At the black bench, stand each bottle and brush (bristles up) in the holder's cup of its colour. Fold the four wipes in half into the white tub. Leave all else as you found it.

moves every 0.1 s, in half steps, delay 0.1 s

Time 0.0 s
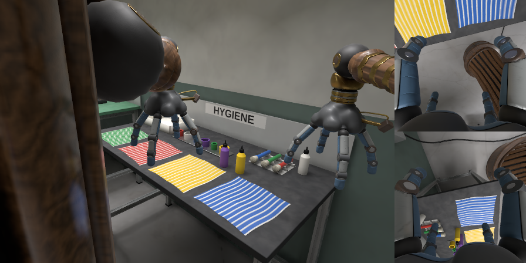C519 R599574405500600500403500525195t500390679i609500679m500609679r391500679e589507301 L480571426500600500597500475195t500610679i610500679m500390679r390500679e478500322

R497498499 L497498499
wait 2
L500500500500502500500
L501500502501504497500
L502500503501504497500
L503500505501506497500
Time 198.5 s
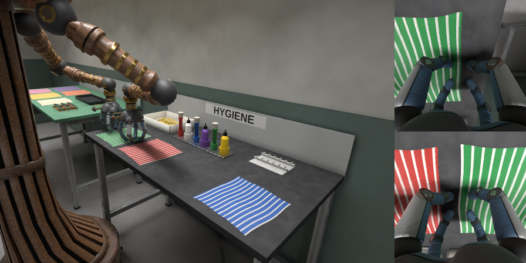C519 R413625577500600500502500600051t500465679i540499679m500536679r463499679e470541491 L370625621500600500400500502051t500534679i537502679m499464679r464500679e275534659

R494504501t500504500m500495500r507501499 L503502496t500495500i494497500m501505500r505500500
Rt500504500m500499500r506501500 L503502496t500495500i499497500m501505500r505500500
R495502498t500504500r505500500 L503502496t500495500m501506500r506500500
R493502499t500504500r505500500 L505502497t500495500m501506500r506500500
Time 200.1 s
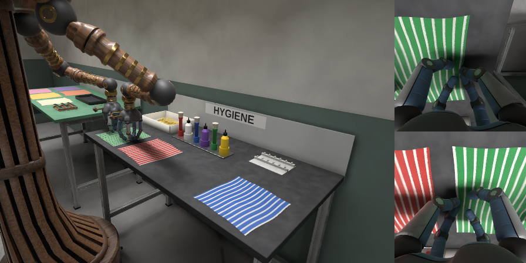C519 R410625580500600500502500600027t500487679i540499679m500533679r484499679e468542495 L372625619500600500400500502015t500510680i534500679m500476679r488500680e278535659

Rt500506499r506501499 Lt500490495i491500497m500509496r511499493
Rt500507499r507501499 Lt500484490i482500493m500518492r521500487
Rt500508500r509501500 Lt500482486i477500489m500523488r528503482
Rr509501500 Li484500492m500516491
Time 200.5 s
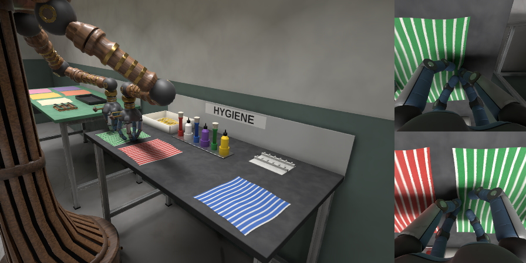C519 R410625580501600500502500600023t500491680i540500679m500533679r487499681e468542495 L372625618500600501400500502001t500504680i526500676m500483675r489496680e279536659

Rt500507498r511501498 Lt500484490i492500497m498511494
Rt500512494i491500497m500492497r514500491 Lt500484490
Rt500519490i483500494m500483493r523500485
Rt500524487i478500491m500479490r530500480 Lt500483490i495500497
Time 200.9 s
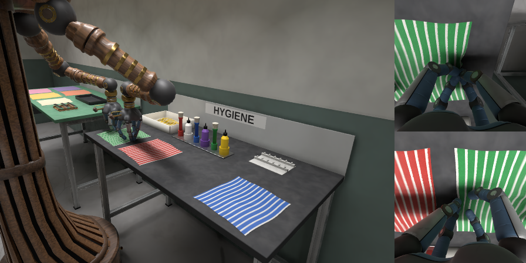C519 R410624580501600500502500600021t500491683i538500678m500532678r489500683e468542495 L372625618500600501400500502000t500504679i515500672m502490673r490496680e279536659

Rr531499482
Ri492500497m500492497r532497483 Lm498510494r527504483
Rt500520489
Rr533496482 Lt500483490
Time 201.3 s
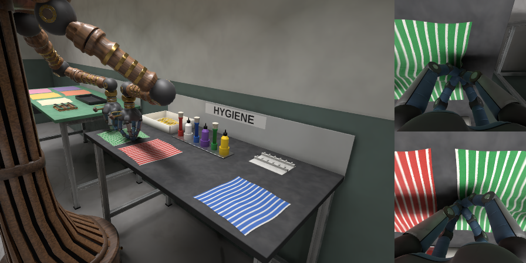C519 R410624579501600499502501600000t500496681i518500670m500515671r490504682e468542495 L372625618500600501400500502000t500504679i515500672m502490673r490496680e279536659

Rm499496498
R499510503t500503499i511500509m499509508r508496497
R499506503 L503502496t500482490
Ri506500506m498506506 L503500496
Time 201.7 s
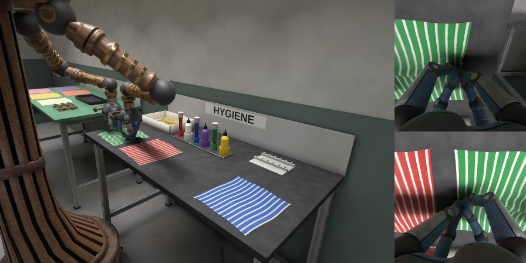C519 R410624580500600499502501600001t500495681i520500673m502516673r491504683e468542495 L372625618500600501400500502000t500504680i515500672m502490673r490496680e279536659

Ri498500501m499498501r509497496
Ri495500500m500495500 Li494500497r528505484
R499498498500500500500i495500500m500495500 L499498498500500500500
Ri495500500m500495500r507498497 Lt500482490r529505484
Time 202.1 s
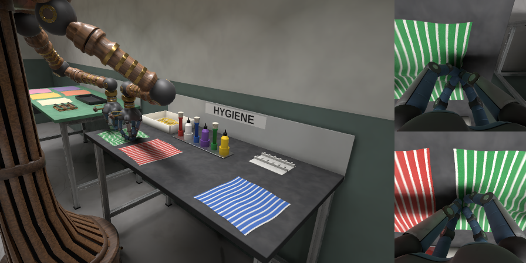C519 R410624580500600500502500600008t500492683i524500679m500519679r490502684e468542495 L372625618500600500400500502000t500503680i515499672m502489673r490495680e279536659

Ri495500500m500495500 Lm497512493r529505483
Ri495500500m500494500 Lr530505483
Ri494500499m500493499 Lt500481489
Ri494501500m500493499 Lr530506483
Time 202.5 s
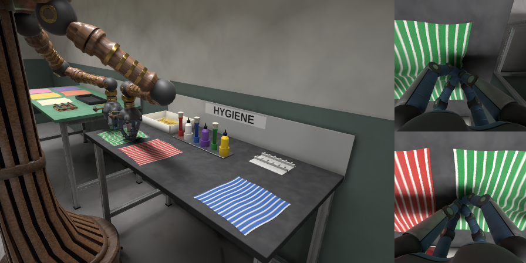C519 R410624580500600500502500600002t500493682i519499679m500515680r489503684e468542495 L372624618500600500400500502000t500503681i515500672m503489674r490494682e279535659

Ri494501499m500492498 Li493500496
R501502497i493501499m500491500 Lr530506482
Ri492501498m500491500 Lr531506482
Ri492501498m499491498
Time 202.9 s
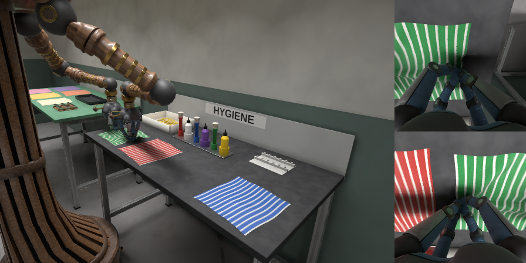C519 R410624580500600500502500600000t500493683i516499681m501510681r488502684e468542495 L372624618500600500400500502000t500503681i515500672m503489674r491494683e279535659

Ri491501498m498492497 L502504499
Ri489501499
Ri488501499
Rt500509496i486501496m498492497r512499495
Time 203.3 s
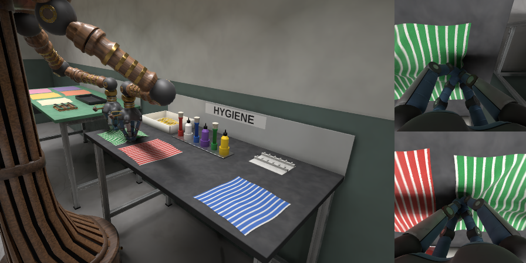C519 R410624580500600500502500600000t500491683i514499683m502508683r488501685e468542495 L372624618500600500400500502000t500504681i515500672m504489674r491494683e279535659

Rt500516492i481501487m499482491r522499489
Rt500523488i473501481m499473485r531499483
Rt500525487i469501478m499470482r535499480
Ri469502479
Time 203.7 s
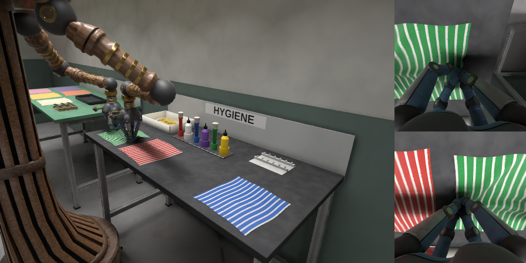C519 R410624580500600500502500600000t500491683i513498684m501507682r488500684e468542495 L372624618500600500400500502000t500504681i515500672m504489674r491494683e279535659

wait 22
R499498498 L502502499
R499496498 L502500499
R499494498 L502498499
R499492498 L500494500
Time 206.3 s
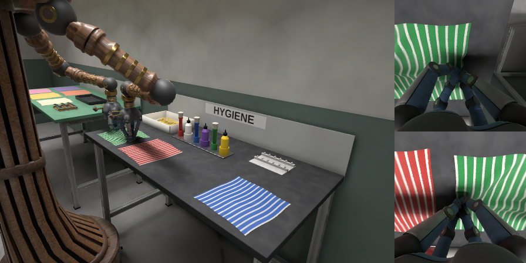C519 R410623580500600500502500600000t500492683i513498683m502506682r489500684e468542495 L372624618500600500400500502000t500504681i515500672m504489674r491494683e279535659

R499490498 L499490498
R499488498 L499486498
R499486498 L499484498
R499484498t500525487 L499484498
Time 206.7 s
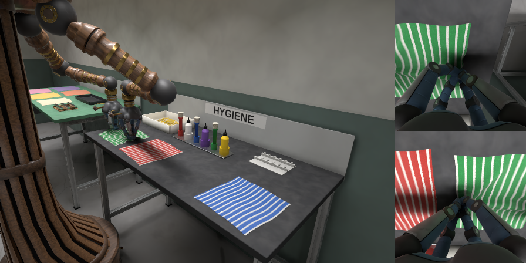C519 R410621580500600500502500600000t500492683i513498683m502506682r489500684e469541495 L373622618500600500400500502000t500503681i515500672m504489674r491494683e278535659

R499484498 L499484498
R499484498t500506498i493502497m498498499r507500497 L499484498
R499484498t500501496i494501496m499501497r504500495 L501484497
R499484498i494501496m500500497 L501482497
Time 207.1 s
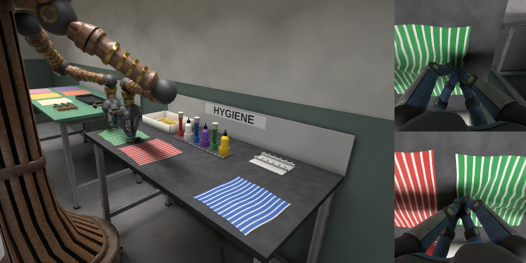C519 R410618580500600500502500600000t500492683i513498683m502506682r489500684e469540495 L372619618500600500400500502000t500503681i515500672m504489674r491494683e278534660

R499484498m500499496 L499482498
R501484497t500503497i493501496m500498497 L499484498
R501486497t500505497i490501495m500494496r510500495 L500486496
R499488498t500506496i489501494m500492495r511500494 L500488496
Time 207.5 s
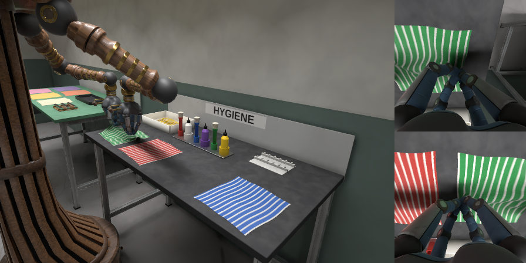C519 R410615580500600500502500600000t500490680i514498682m501509680r487501682e470540496 L372616618500600500400500502000t500503681i515500672m504489674r491494683e278532661

R499490498t500506497m500493496 L499492498
R499494498t500505497i490501495r510499494 L499494498
R499496498 L499496498
hold
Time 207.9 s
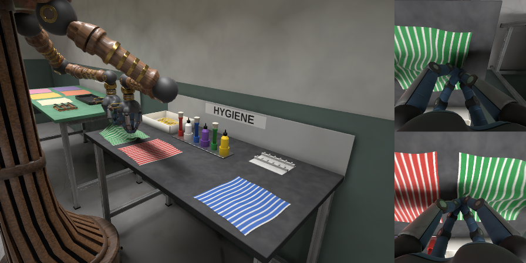C519 R410613580500600500502500600000t500491680i513499681m501509680r488501681e470539496 L372613618500600500400500502000t500503681i515500672m504489674r491494683e278532661

Rr509499495
Rm499494496
Ri491502495
Rt500504497
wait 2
R501500497
Ri492502496
Rm499494497
Rr508498496
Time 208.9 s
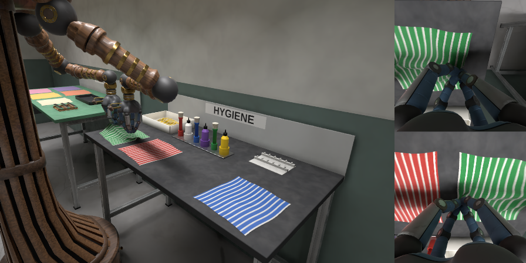C519 R410613580500600500502500600000t500491679i513499681m501509679r488501681e470539496 L372613618500600500400500502000t500503681i515500672m504489674r491494683e278532661

hold
R499500498m498494497
Rt500500499i496502497m498498498r505498497
Rt500487501i510502499m498512500r490498499
Rt500476500i525502499m499530501r471499501
Rt500472500i529501500m499530501r469500501
Rt500480499i521500500m500522500r480500499
Rt500491499i509500499m500510499
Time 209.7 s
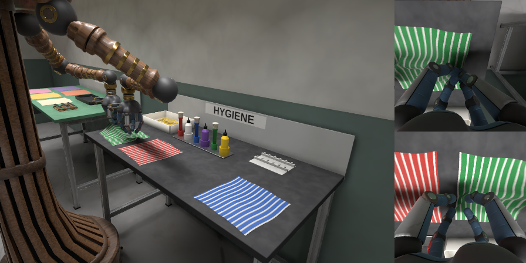C519 R410613580500600500502500600044t500468679i533501680m500532679r466499681e470539496 L372613618500600500400500502000t500503681i515500672m504489674r491494683e278532661

Rm500503499
Rr500501499
R500500500i499500500
R498500501
Rt500501501r501500500
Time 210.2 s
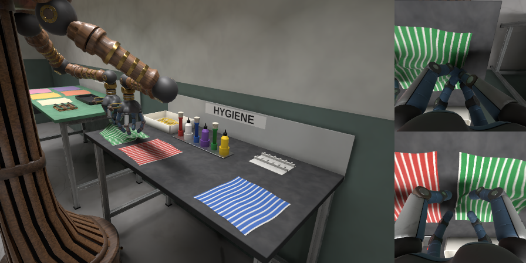C519 R410613580500600500502500600062t500459678i541501679m499541678r459500679e470539496 L372613618500600500400500502000t500503681i515500672m504489674r491494683e278532661

R496500500
Rm500499500
R498500501i499499500
R498500501
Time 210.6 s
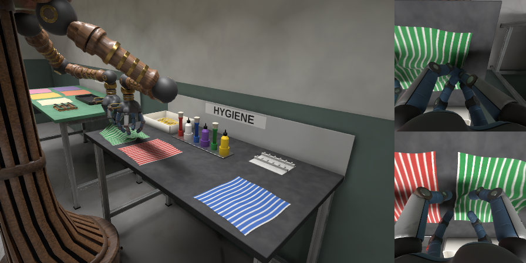C519 R409613581500600500502500600061t500460679i541501679m499541678r460500679e470539497 L372613618500600500400500502000t500503681i515500672m504489674r491494683e278532661

R496502500
R496502500
hold
R498500501
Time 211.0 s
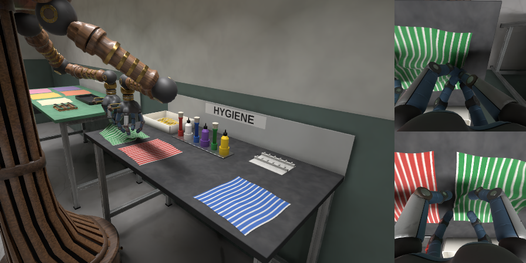C519 R409614581500600500502500600060t500460679i540500679m499540678r460500679e469540497 L372613618500600500400500502000t500503681i515500672m504489674r491494683e278532661

R497500502
hold
R497500499
R497500499503500501500
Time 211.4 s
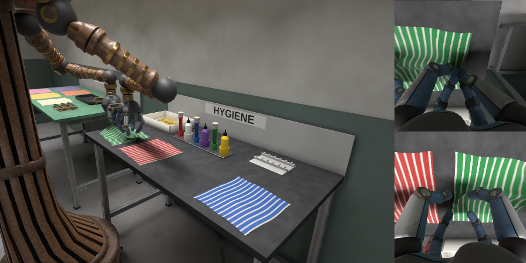C519 R408614582500600500502500600060t500460679i540500679m499540678r460500679e469540498 L372613618500600500400500502000t500503681i515500672m504489674r491494683e278532661

hold
hold
R499500498
hold
hold
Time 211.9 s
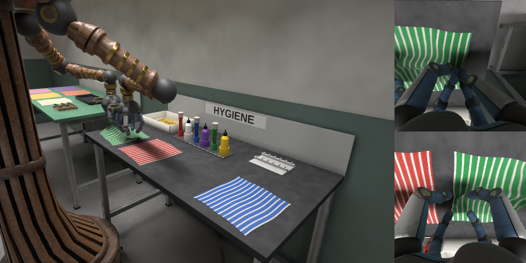C519 R408614582500600501502499600060t500460679i540500679m499540678r460500679e469540498 L372613618500600500400500502000t500503681i515500672m504489674r491494683e278532661

hold
R499502498
R498506501
R497510502
R495512503
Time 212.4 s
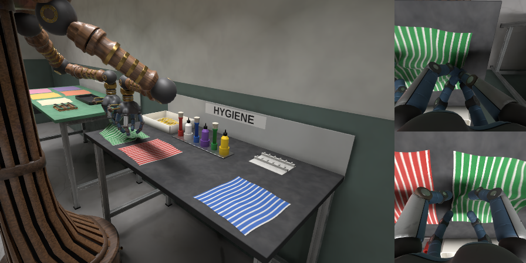C519 R408615583500600501502499600060t500460679i540500679m499540678r460500679e469541498 L372613618500600500400500502000t500503681i515500672m504489674r491494683e278532661

R496516505e497500511
R496520505
R496522505500500500500
R497522504
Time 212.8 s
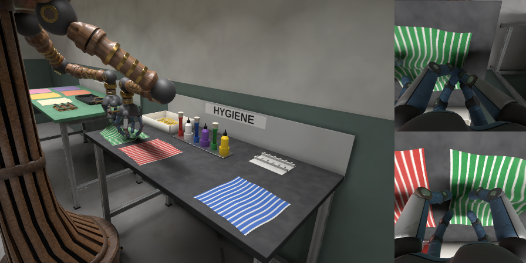C519 R407619584500600500502500600060t500460679i540500679m499540678r460500679e468541500 L372613618500600500400500502000t500503681i515500672m504489674r491494683e278532661

R498520501
R499518498
R499514498
R499512498
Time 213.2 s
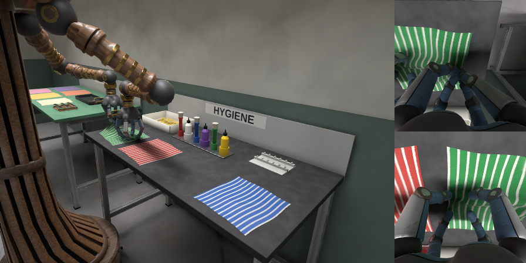C519 R407624585500600500502500600060t500460679i540500679m499540678r460500679e466543500 L372613618500600500400500502000t500503681i515500672m504489674r491494683e278532661

R499510498
hold
R500508496
hold
hold
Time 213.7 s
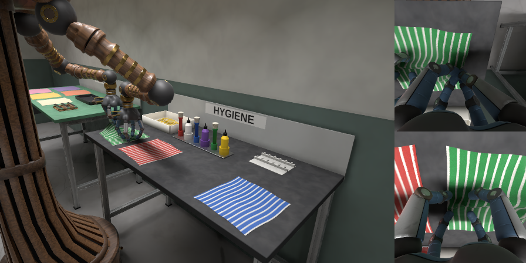C519 R407625585500600500502500600060t500460679i540500679m499540678r460500678e466544500 L372613618500600500400500502000t500503681i515500672m504489674r491494683e278532661

R499508498t500503500i498500500m501499500r502500500
Rt500505500i495500500m501496500r504500500
hold
Rt500500499i495499500m500496501
Ri500499499m500496500r504499500
Rm500496500r504499500
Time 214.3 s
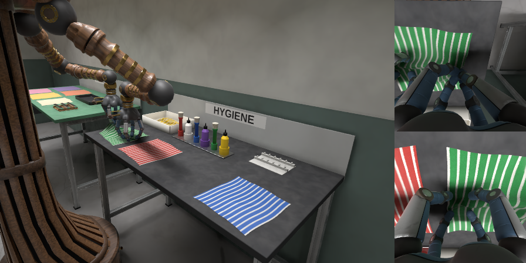C519 R406625585500600500502500600055t500462679i539501679m500537678r462501678e466544500 L372613618500600500400500502000t500503681i515500672m504489674r491494683e279532661

Rm500495500r499500501
Rt500499500m500495500
Ri500501500m499495500
Rt500505498i492500497m500491496r508501497
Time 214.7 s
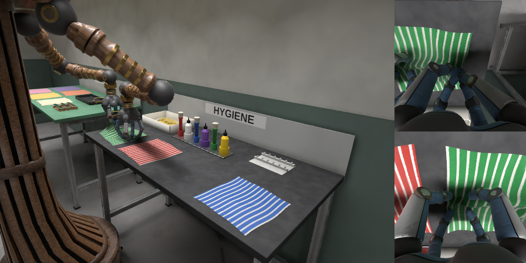C519 R407625585500600500502500600053t500461678i540499678m501533679r463499678e466544500 L372613618500600500400500502000t500503681i515500672m504489674r491494683e278532661

Rt500517493i475500489m500475487r524501489
Rt500527487i463500480m500463476r538501479
Rt500526487i467500481m500468479r533500480
R499498498t500515493i481500489m500482489r519500489
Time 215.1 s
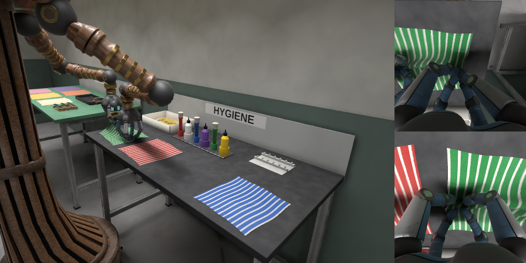C519 R406626585500600500502500600013t500477671i517500668m500509667r486500668e465544500 L373613618500600500400500502000t500503681i515500672m504489674r491494683e278532661

R499496498i482503491m501484491r517502491
R499498498t500510496i481503490m501483490r518502490
Rt500511494i480503488m501481488r519502488
R499500498t500512493i479503486m501480486r521502486
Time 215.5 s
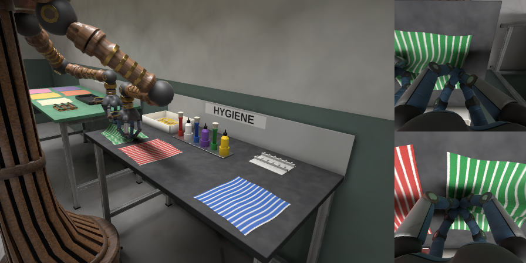C519 R406626585500600500502500600003t500484671i514497670m499506668r488499669e465544500 L372613618500600500400500502000t500503681i515500672m504489674r491494683e278532661

Rt500513493i478503486r522501486
R499500498m501479485
Rt500514492i477503485r523501485
Rt500515491i476503484m501477484r524501484
R499500498i475503483m501477483r524501483
R497498499t500516490m501476482r525501482
Ri474503482
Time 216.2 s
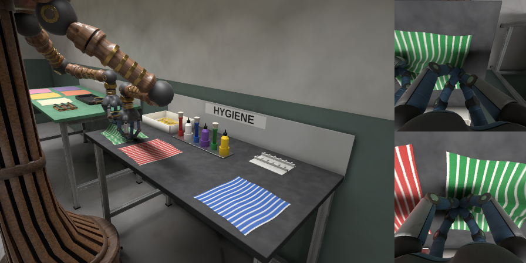C519 R406626585500600500502500600002t500484673i514497671m499506670r489499671e465544500 L372613618500600500400500502000t500503681i515500672m504489674r491494683e278532661

Rt500517489m501475481r526501481
R499500498
Ri474503481
Ri473503481r527501480
Rm501474480
R499500498
Rt500518488
R499498498
R499498498
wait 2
R499496498
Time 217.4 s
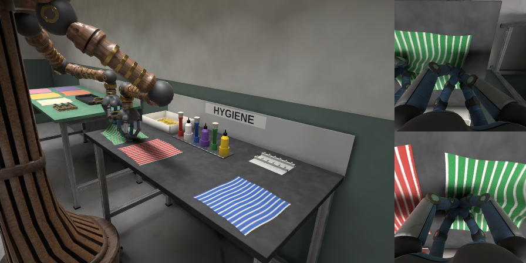C519 R406626586500600500502500600001t500485673i514497672m499506671r489498672e465544501 L372613618500600500400500502000t500503681i515500672m504489674r491494683e278532661

R499492498
R501488497
R501486497
R498482497i473504480
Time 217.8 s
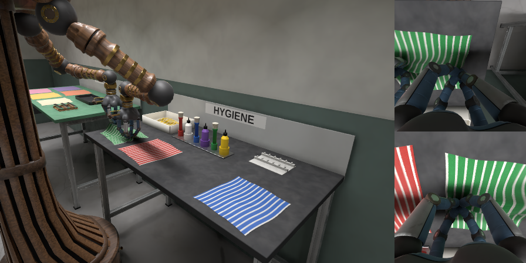C519 R406624586500600500502500600001t500485673i513496672m499506671r489499672e465544501 L372613618500600500400500502000t500503681i515500672m504489674r491494683e278532661

R498478497
R498476497i473504480
R499476498
R499478498
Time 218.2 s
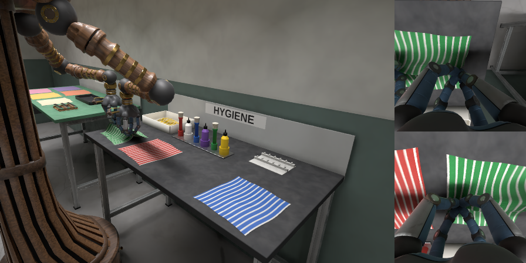C519 R405620585500600500502500600001t500485673i513496672m499506671r489499672e466543501 L372613618500600500400500502000t500503681i515500672m504489674r491494683e278532661

R498478497e508488507
R498480497
R501484497
R501488497
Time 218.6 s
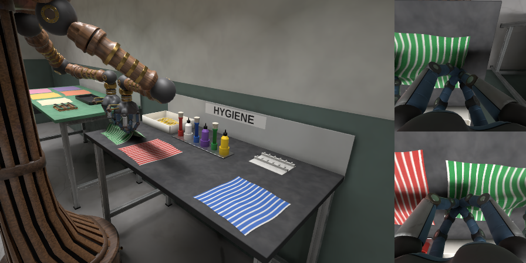C519 R405615585500600500502500600001t500485673i513496672m499506671r489499672e468541502 L372613618500600500400500502000t500503681i515500672m504489674r491494683e278532661

R499490498
hold
hold
hold
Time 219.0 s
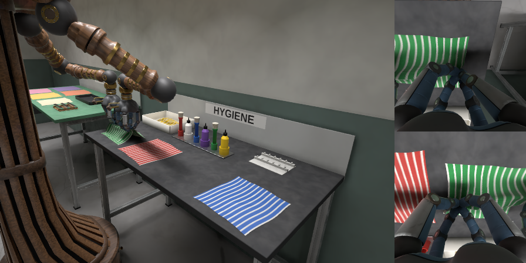C519 R405613585500600500502500600001t500485673i513496672m499506671r489499672e468540502 L372613618500600500400500502000t500503681i515500672m504489674r491494683e278532661

hold
R501494497 L501492497
R501486497 L501486497
R501480497 L499480498
R499474498 L499474498
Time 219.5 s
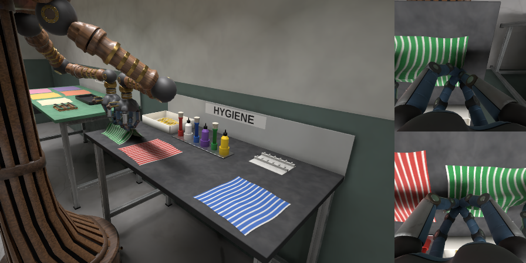C519 R405612585500600500502500600001t500485673i513496672m499506671r489499672e468540502 L373612618500600500400500502000t500503681i515500672m504489674r491494683e279532661

R500468500 L502468499
R502462499 L502462499
R503460498 L502460499
R502460499 L502460499
